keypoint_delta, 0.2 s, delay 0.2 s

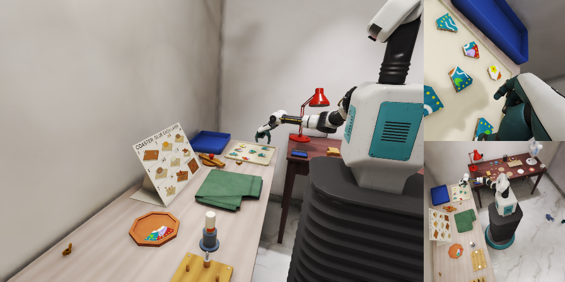R 366 517 1463, 12 98 17, -89 3 46, 41, tips 15 8 124, 15 85 125, 6 44 74, -9 40 66, -21 39 60. Base. Camera 588, 1 34 94, 100 -4 0

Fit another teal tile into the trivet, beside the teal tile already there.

R535531524495499511506494512t500500500i500500500m500500500r500500500l500500499 B500500500
